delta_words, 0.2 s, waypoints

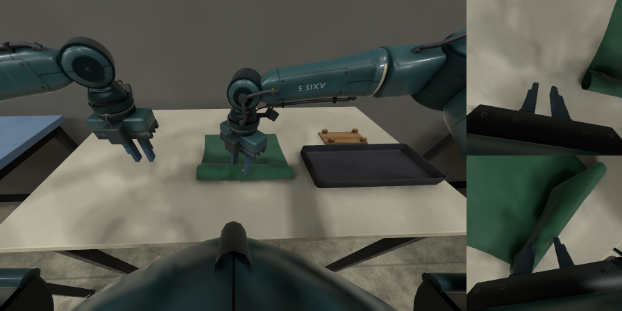R 21 327 291, -1 100 -1, 71 0 -71, 37. L -225 278 277, 0 100 1, 100 0 2, 24. Base. Head 0 45. Camera 381, 0 71 71, 100 0 0

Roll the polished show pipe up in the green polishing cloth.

R away 55 ccw 1 close 1 L right 0 B500500500 E503500
